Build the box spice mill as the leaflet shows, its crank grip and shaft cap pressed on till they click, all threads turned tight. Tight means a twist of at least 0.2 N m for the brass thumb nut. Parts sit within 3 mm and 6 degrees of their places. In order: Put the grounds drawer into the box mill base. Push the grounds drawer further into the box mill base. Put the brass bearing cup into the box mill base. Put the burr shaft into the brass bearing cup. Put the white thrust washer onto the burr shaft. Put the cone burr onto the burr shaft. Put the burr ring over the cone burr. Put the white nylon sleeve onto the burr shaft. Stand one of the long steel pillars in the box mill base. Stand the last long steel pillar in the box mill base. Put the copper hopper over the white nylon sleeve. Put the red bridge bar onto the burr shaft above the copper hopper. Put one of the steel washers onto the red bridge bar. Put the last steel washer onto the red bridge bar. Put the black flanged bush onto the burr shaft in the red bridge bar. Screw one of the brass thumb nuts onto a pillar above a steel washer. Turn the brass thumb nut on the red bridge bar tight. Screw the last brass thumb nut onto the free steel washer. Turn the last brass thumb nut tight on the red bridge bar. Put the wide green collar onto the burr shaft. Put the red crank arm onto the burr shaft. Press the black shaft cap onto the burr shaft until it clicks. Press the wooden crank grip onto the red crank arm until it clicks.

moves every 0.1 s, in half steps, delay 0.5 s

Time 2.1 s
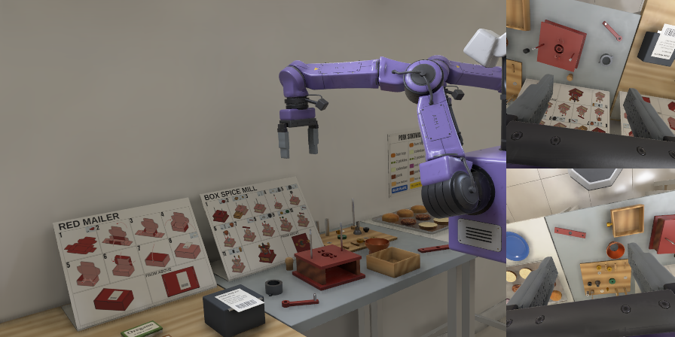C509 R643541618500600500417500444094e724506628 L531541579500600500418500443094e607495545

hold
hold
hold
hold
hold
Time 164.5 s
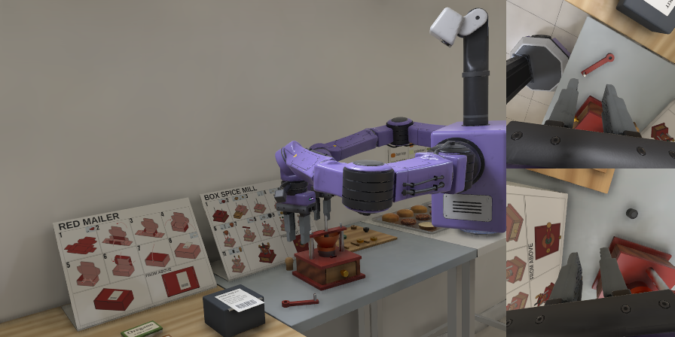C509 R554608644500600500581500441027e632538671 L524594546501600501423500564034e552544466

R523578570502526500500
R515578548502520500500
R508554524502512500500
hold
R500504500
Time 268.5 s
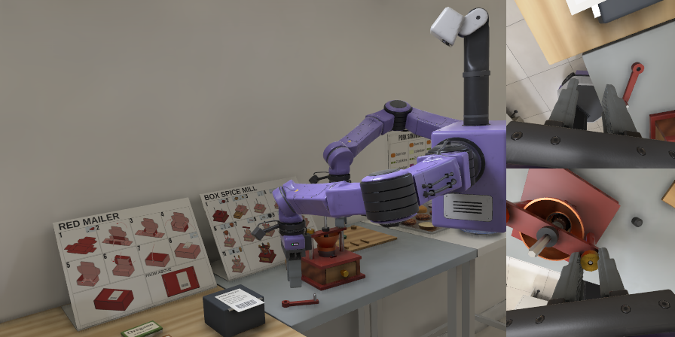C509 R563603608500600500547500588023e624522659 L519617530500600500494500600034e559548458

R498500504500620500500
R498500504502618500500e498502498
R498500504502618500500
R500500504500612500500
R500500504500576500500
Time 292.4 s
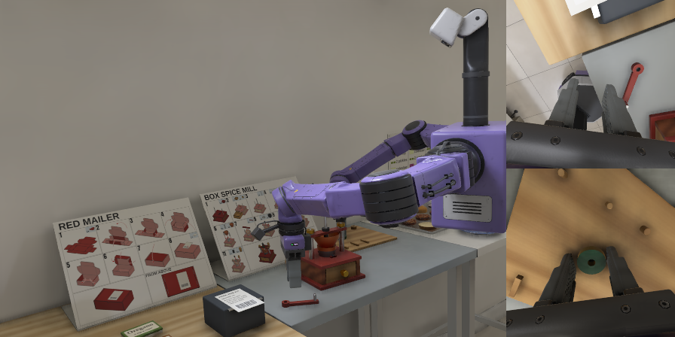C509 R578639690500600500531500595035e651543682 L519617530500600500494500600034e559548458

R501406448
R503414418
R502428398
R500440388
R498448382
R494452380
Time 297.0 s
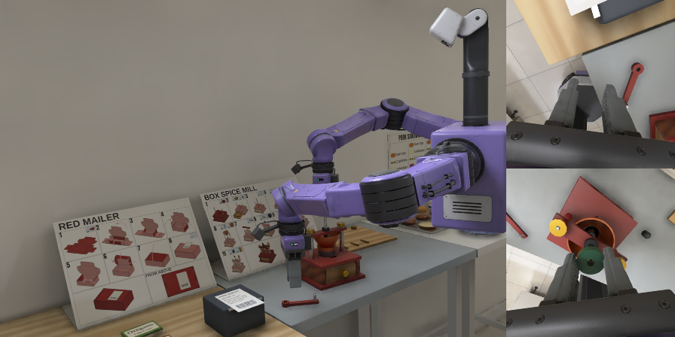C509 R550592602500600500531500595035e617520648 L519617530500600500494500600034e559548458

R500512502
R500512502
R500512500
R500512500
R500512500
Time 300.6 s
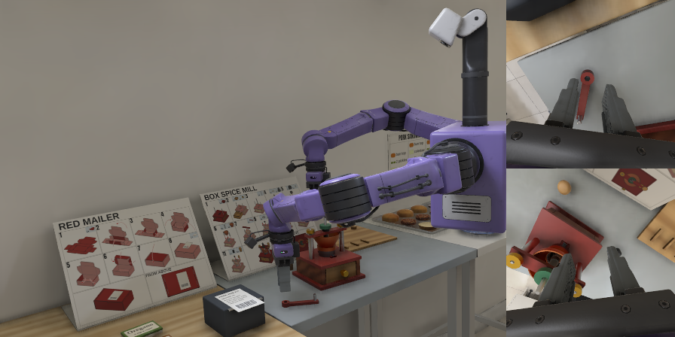C509 R549596627500600500531500595044e623522658 L513630555500600500494500600034e543552479

hold
R502504500
hold
hold
L502518496
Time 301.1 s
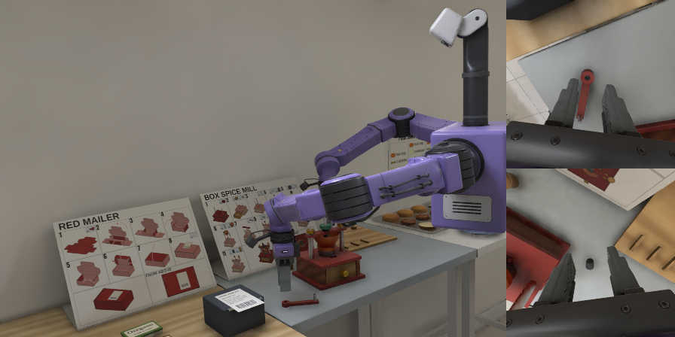C509 R560616642500600500531500595044e632529670 L514630555500600500494500600034e544552479

L502536494
L502550492e500518504
L500550496500498500500e500522506
L502544498
L500532500500500500500
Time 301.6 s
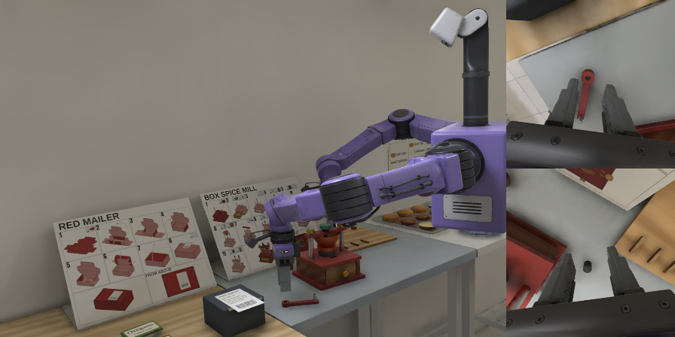C509 R560617643500600500531500595044e633530671 L513630555500600500494500600034e544552479

L502518502
hold
hold
hold
L500500500500500500466
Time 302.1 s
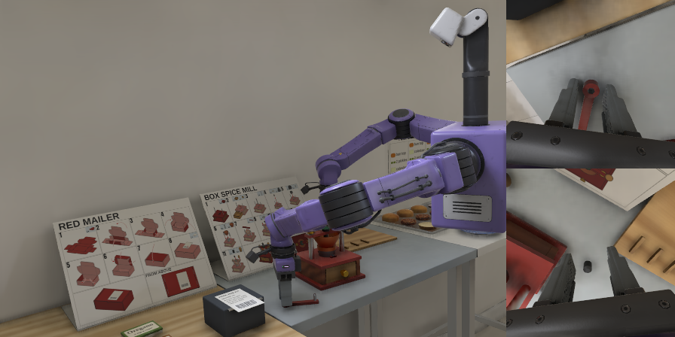C509 R560617643500600500531500595044e633530671 L514640553500600500493500600034e544556480

hold
hold
hold
L502480504500498500500
L508446510500496500500
L516412524500494500500
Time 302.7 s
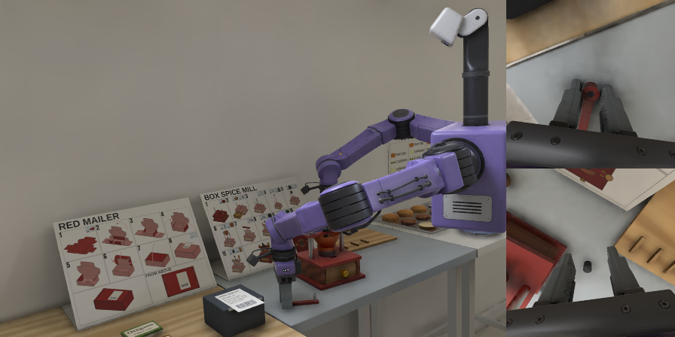C509 R560617643500600500531500595044e633530671 L514642553500600500494500600022e543557481

L531396539500490500500
L541392553500486500500e488470520
L545392559500484498500e486470526
L547394563500482498500e483466534
Re500498500 L547396563500480498500e483460544
L551400567498478500500e483454550
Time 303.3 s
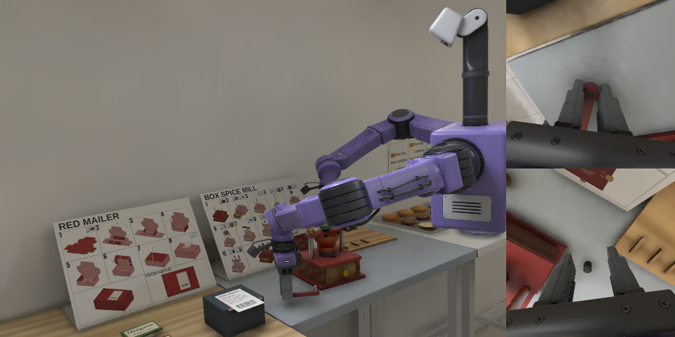C509 R560617643500600500531500595044e633530671 L515634555500600500491500600022e543554480

L555404571498478500500e483454562
L559412577500480500500
L561420581500480498500
L566434587500482498500
L570448593500482498500e498458594
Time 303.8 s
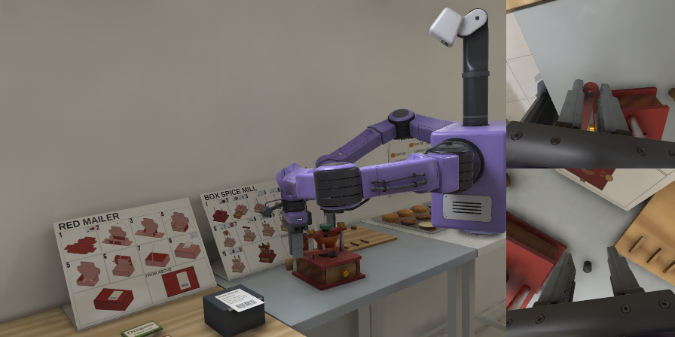C509 R560617643500600500531500595044e633530671 L525609568500600500478499598022e540546486

L570468593500484500500e502472594
L566488585502488500500
L549502563502492500500
L527506534
hold
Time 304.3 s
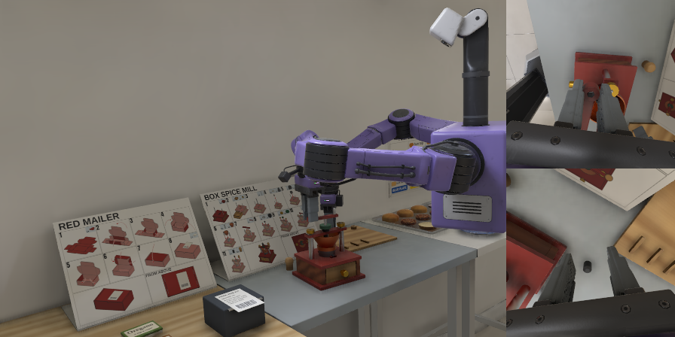C509 R560617643500600500531500595044e633530670 L538590586500600500462500593022e538534502

hold
hold
hold
L500500500
L498504498500498500500
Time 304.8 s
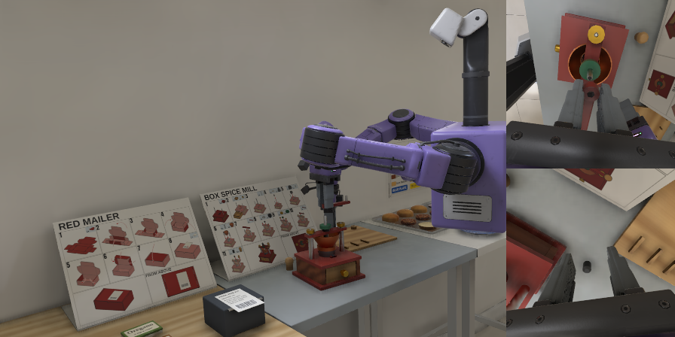C509 R560617643500600500531500595044e633530671 L551586603500600499454500589022e539529520

L496510496
L496512494500498502500
L496512494498498502500
L496510494
L498510496498496500500
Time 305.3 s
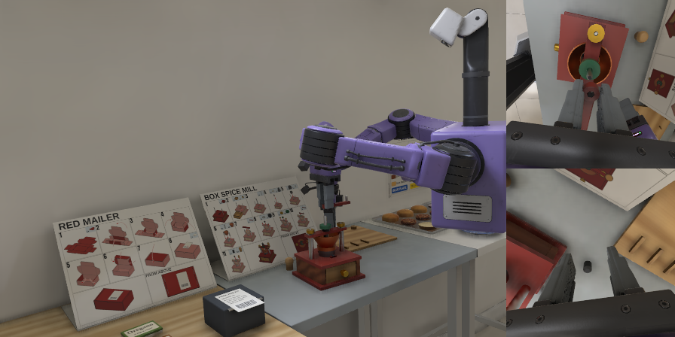C509 R560617643500600500531500595044e633530671 L551587603500600500454500589022e539530520

L498510496
L500510498
L500510498
L500508500
L500506500
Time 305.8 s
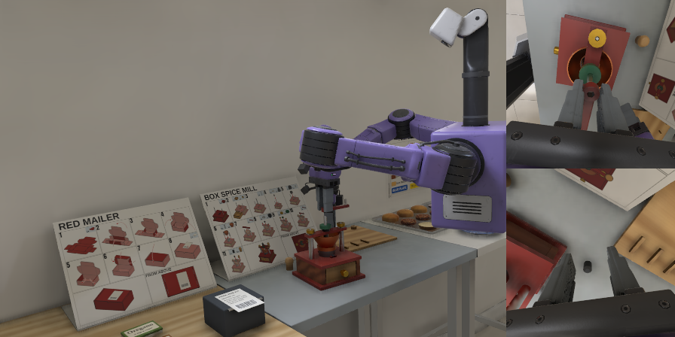C509 R560617643500600500531500595044e633530671 L550589602499600499452500588022e538530520

L500506500
L500506500
L500506500
L500508500
L502510500
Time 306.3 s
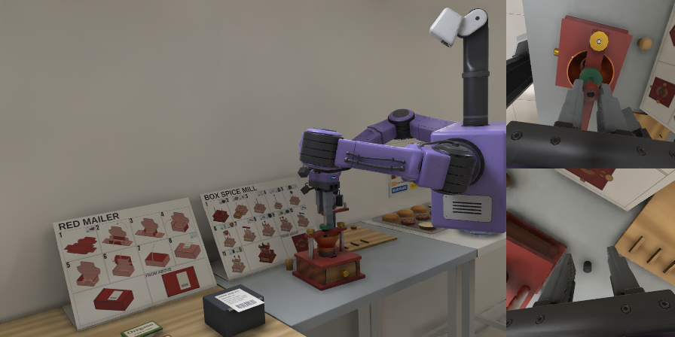C509 R560617643500600500531500595044e633530671 L550592602499600499451501587022e538531519

L502512500
L502512500
L502512498e498512500
L502512498e498512500
L500512500e498512500
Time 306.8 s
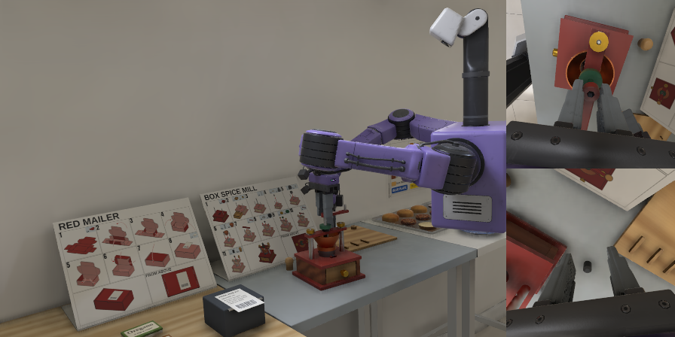C509 R560617643500600500531500595044e633530671 L550593602499600499451501587022e538532520

L500512500
L500512500
L500510500
L500508500
hold
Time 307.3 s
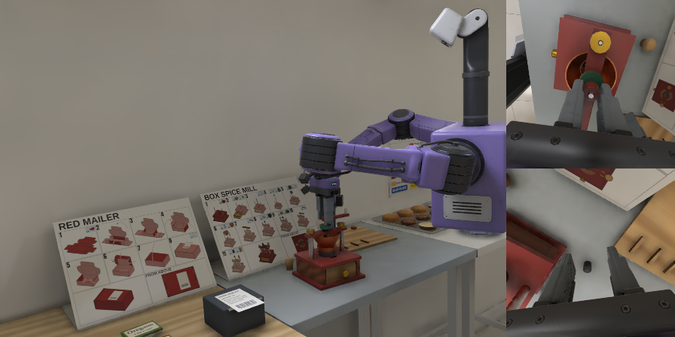C509 R560617643500600500531500595044e633530671 L550596601499600499451501587022e538534520

hold
hold
L500500500502504500500
L500500500502506500500
hold
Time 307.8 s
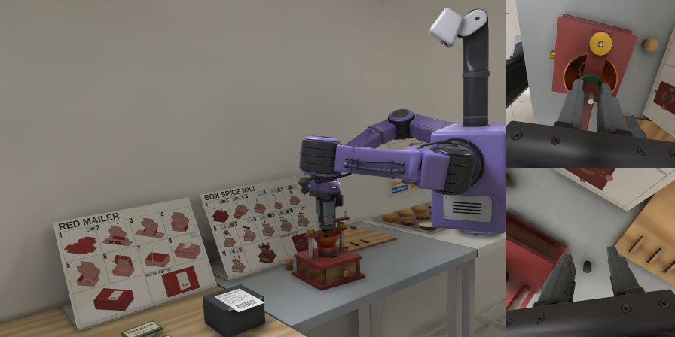C509 R560617643500600500531500595044e633530671 L550599602499600499451501587022e537535520

L502500498500502500500
hold
hold
L500500500
R500500500500500500487 L500500500500500500519
hold
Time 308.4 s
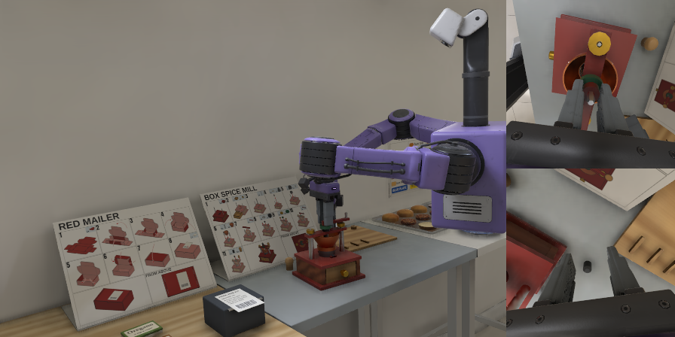C509 R560617643500600500531500595044e633530671 L550599602499600500454500589022e537536519

hold
hold
R504502498 L498496500
R520510488 L486472498
R540522475 L466450495
R555534463 L436446489e500488480
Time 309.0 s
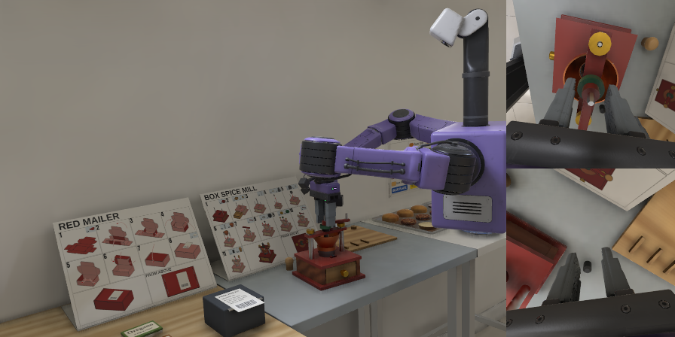C509 R560617643500600500531500595031e633530671 L550600601499600499454500589041e537536519

R563542459 L410462484
R555548463 L392490480
R543550471 L386516482
R524536484 L394544484
L404564484500500500500e494548500
L416578486
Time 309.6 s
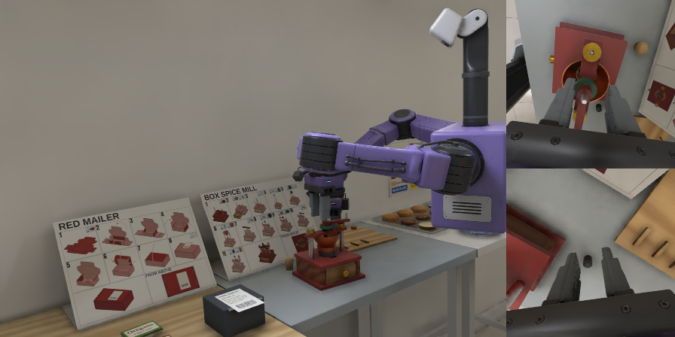C509 R566621639500600500531500595031e635531672 L544592601499600500454500589041e538533517

L424588485
L432596487
L438600489502502500500
L452600493e502554518
L468592497e504552516
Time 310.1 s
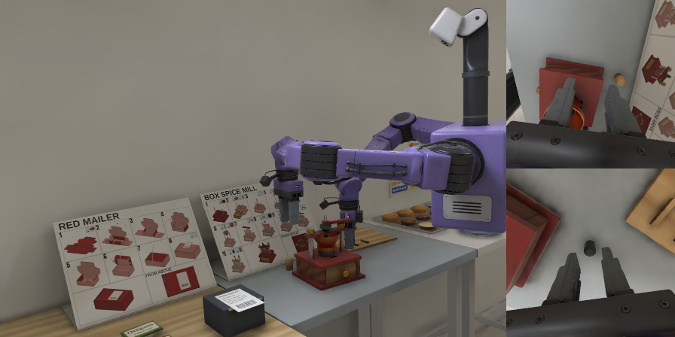C509 R575630633500600500531500595031e636534674 L520597597500600499454500589041e537539515

L486562498
hold
hold
hold
hold
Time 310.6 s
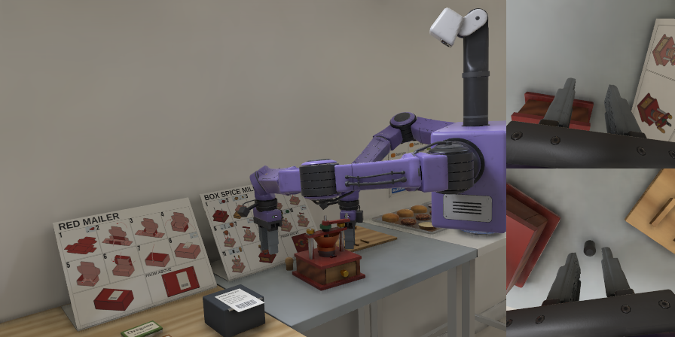C509 R575630633500600500531500595031e636534674 L504618594501600500454501589041e536550518

R502516498
R504534496
R504546496 L500500500
R502546498
R502540498
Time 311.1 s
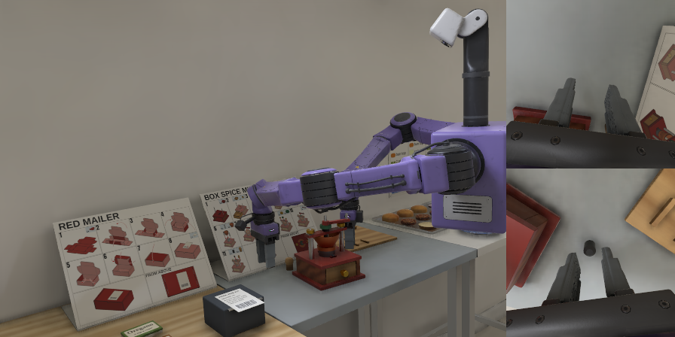C509 R575630633500600500531500595031e636534674 L502626594500600500455500589041e537554519

R502530500
R500516500
hold
hold
hold
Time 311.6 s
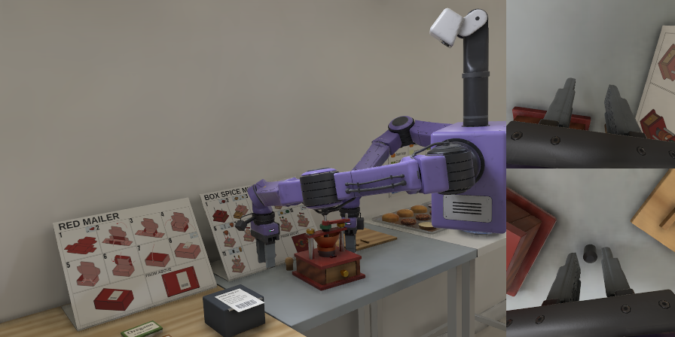C509 R575637633500600500531500595031e634538673 L502626594500600500455500589041e537554519

R502500500500500500469
hold
R500500500
hold
R500478500
R500442500
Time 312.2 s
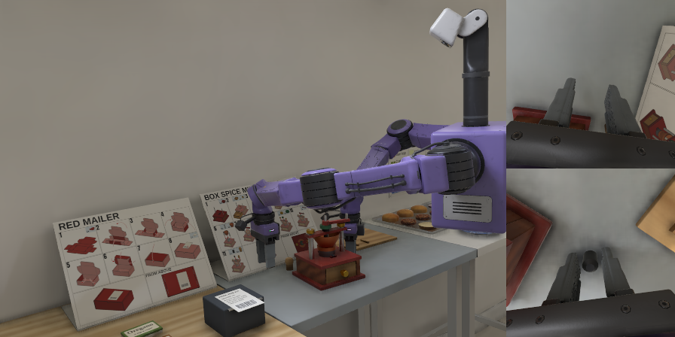C509 R575641633500600500531500595031e633540673 L502626594500600500454500589041e537554519

R498404500500502500500
R496380498500504500500
R490372494500508498500
R482370492500512498500
R466378487500516498500
